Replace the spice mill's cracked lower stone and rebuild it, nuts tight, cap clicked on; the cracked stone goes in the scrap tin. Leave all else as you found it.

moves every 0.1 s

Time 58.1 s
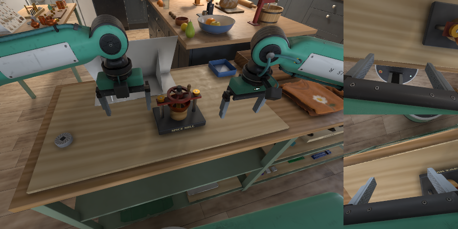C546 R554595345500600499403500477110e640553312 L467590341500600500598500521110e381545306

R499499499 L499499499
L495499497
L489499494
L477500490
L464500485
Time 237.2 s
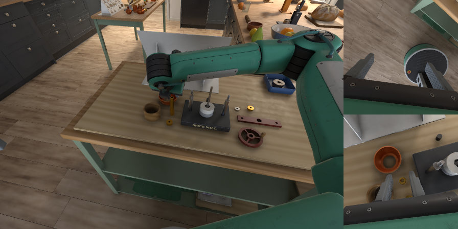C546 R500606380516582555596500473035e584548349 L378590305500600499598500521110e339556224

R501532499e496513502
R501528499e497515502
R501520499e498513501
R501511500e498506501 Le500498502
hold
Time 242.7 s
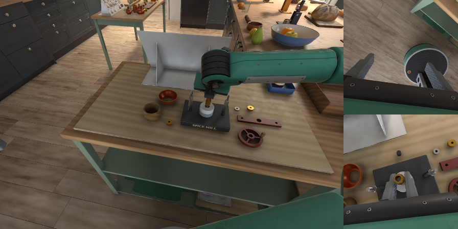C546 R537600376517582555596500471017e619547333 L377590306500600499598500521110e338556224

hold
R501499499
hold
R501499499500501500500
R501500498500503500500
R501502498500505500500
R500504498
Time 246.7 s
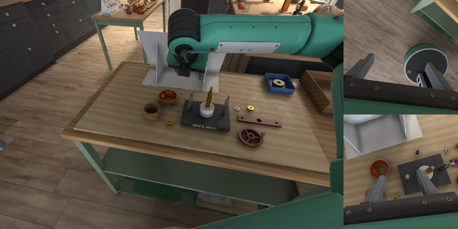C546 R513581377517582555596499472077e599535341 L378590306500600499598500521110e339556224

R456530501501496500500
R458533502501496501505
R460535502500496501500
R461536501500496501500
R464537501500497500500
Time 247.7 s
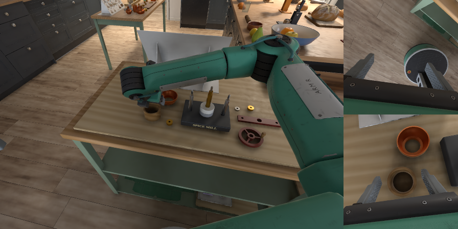C546 R479613378511582557598500482085e565551352 L378590305500600499598500521110e339556224

R498504499
hold
hold
hold
R502505500
R502512500
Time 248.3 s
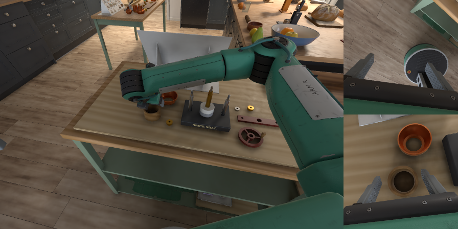C546 R478614378510582557598500482085e564552352 L378590305500600499598500521110e339556224

R502520499
R501523499
R501520499
R501513499
R501505499
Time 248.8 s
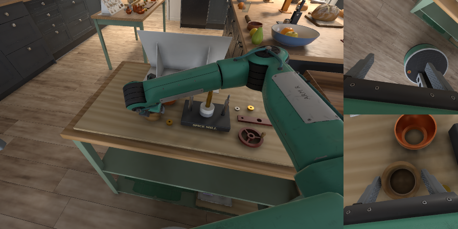C546 R478624378511582557598500482085e563558352 L378590305500600499598500521110e339556224

R501501499
hold
R501499499500500500460
R501499499500500500460
R501499499500500500460
R501499499500500500490
R501499500500500500490
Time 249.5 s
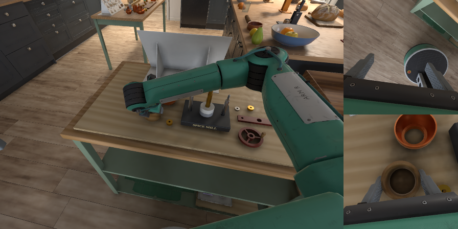C546 R478625378511582557598500482073e563558352 L378590305500600499598500521110e339556224

R501499500500500500490
hold
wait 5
R501494499
R502487499
R505476499
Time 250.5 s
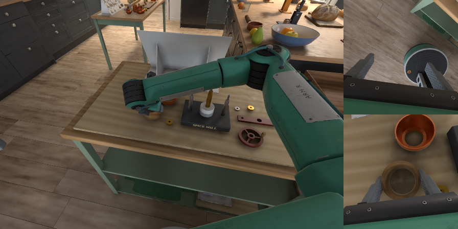C546 R479621378511582557598499482073e563557352 L378590305500600499598500521110e339556224

R509467499e511481499
R516459499e517474497
R524456498
R531457497
R535458498
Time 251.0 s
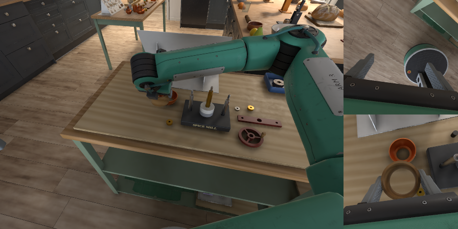C546 R490600377510582557598500482073e575545350 L378589305500600499598500521110e339556224

R540464498
R541466498
R543469497
R545471497e544487482
R548475497
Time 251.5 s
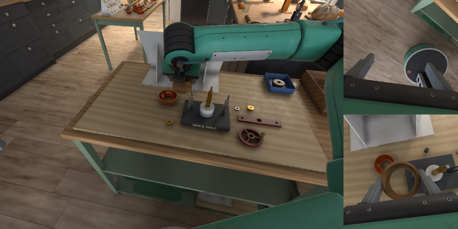C546 R509585377510582557598500482073e597537343 L378590305500600499598500521110e339556224

R548478497
R548484497
R545489498
R538499498
R528506498
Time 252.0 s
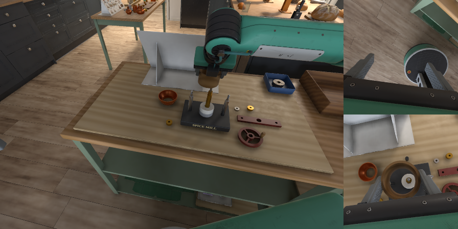C546 R534579376510582557598500482073e618539331 L377590306500600499598500521110e338556224

R516509499
R507509499e506501496
Re501499499
hold
hold
hold
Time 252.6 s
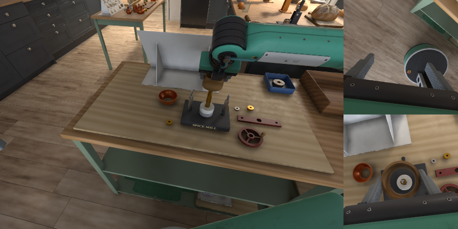C546 R537582376511582557598500482073e622540329 L377590306500600499598500521110e338556224

R501505498
R501514498
R501527498
R501537499
R501544499
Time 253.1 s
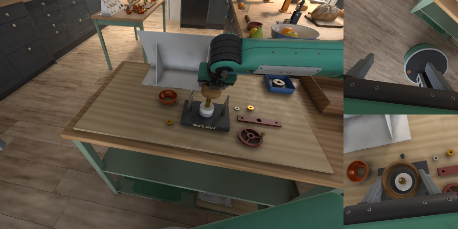C546 R537592376511582557598500482073e623545330 L377590306500600499598500521110e338556224

R501545500e499518504
R500542499e499516504
R500535499e497513504
R501528499
R501521499
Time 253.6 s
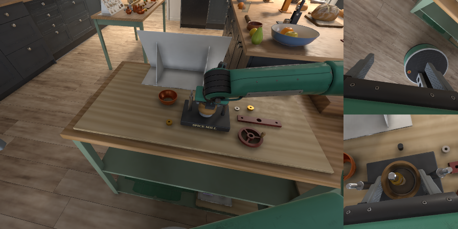C546 R537612376511582556598500482073e622553331 L377590305500600499598500521110e338556224

R501514499
R501508499
hold
hold
hold
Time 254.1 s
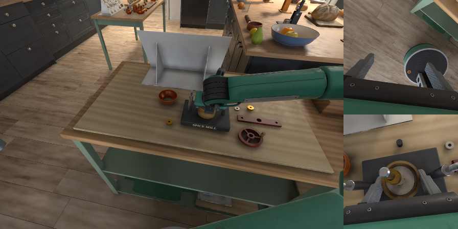C546 R537617375510582556598500482073e622555332 L377589306500600499598500521110e338556224

R500500500500499500512
hold
R501500499500500500500
R501499499
hold
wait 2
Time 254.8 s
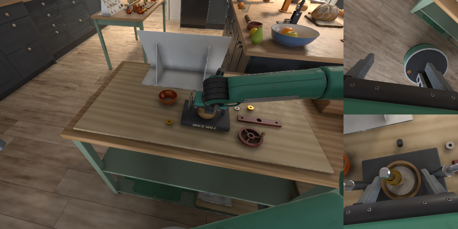C546 R537617375510582556598500482085e622555332 L377589306500600499598500521110e338556224

R501493499
R501486499
R501474499
R500464499
R500454499e501478497
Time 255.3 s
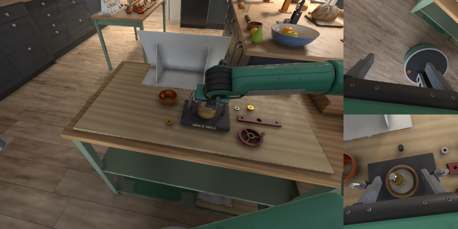C546 R537608376510582556598500482085e622552331 L377589305500600499598500521110e338556224

R500448499499499500500e501475496
R496447501497493500500e502478495
R489452505494486501503e500482496
R476468513491478501500
R464485520489472500507
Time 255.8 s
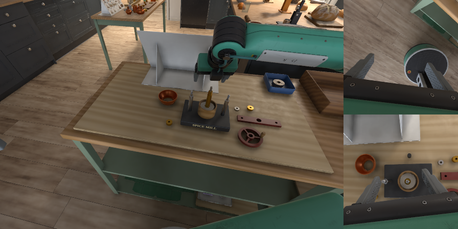C546 R531584378499586550600500502088e622541330 L377590306500600499598500521110e338556224

R458504524488466498500
R457516524486462496507
R460525522486460494500
R463529520487459492504
R467533518489460490500e449511526
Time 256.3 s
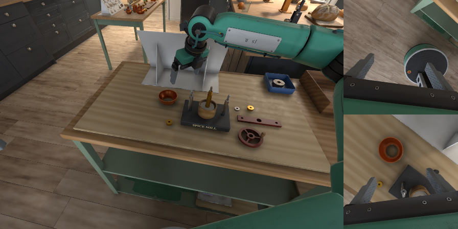C546 R511591389483596523581500558106e604545341 L377590305500600499598500521110e339556224

R469535518491461489500
R473537517493465489500
R477538515495469490500
R484533511497477492500
R490527507499484494500
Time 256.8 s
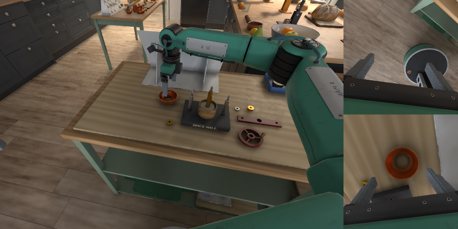C546 R496611399496600500528501596106e578552350 L378590305500600499598500521110e339556223

R497519503500490496500
R500512501500495498500
R501505500
hold
hold
hold
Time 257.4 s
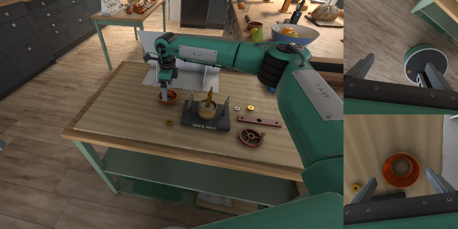C546 R494617400500600500519500598106e574555351 L378590305500600499598500521110e339556224

hold
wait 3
R502503499
R502508500500499500500
R501514500
R501516499
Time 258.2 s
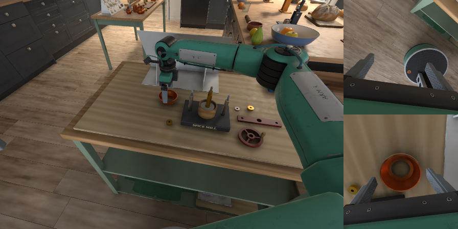C546 R495622400501600500518500598106e573557351 L378590305500600499598500521110e339556224

R501514499
R501509499
hold
hold
R501499500500500500460
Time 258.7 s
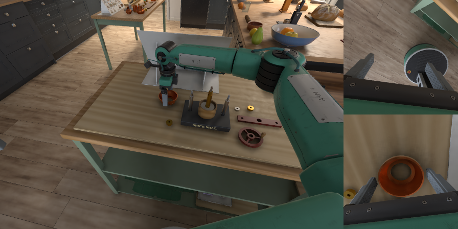C546 R495625400500600500518500598106e573559351 L378590305500600499598500521110e339556224

R502499500500500500460
R501500499500500500460
R501499499501500500490
R501499499501500501490
R501500499500500501490
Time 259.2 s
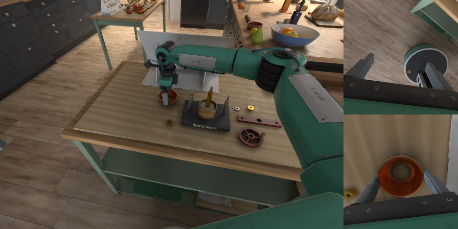C546 R495625400500600500518500598091e574559351 L378590305500600499598500521110e339556224

hold
hold
hold
hold
R501494499
R501486499
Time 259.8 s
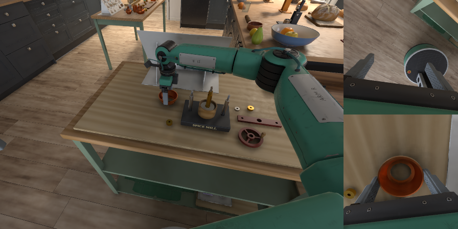C546 R495625400500600500518500598091e574559351 L378590305500600499598500521110e339556224

R503472498
R505461497
R508452494
R513448491
R520449487
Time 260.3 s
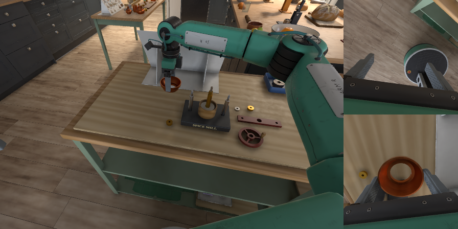C546 R498604398500600500518500598091e578549350 L378590305500600499598500521110e339556224

R526453484e523476492
R532458480
R536463477
R540470474
R543477472
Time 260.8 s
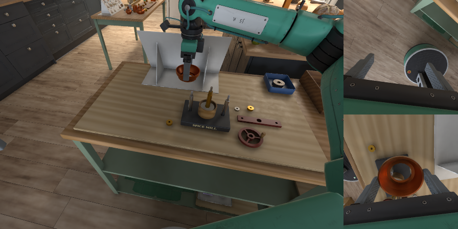C546 R514584388500600500518500598091e596540344 L378590305500600499598500521110e339556224

R544485472
R543491473
R536498476
R529503481
R518506488
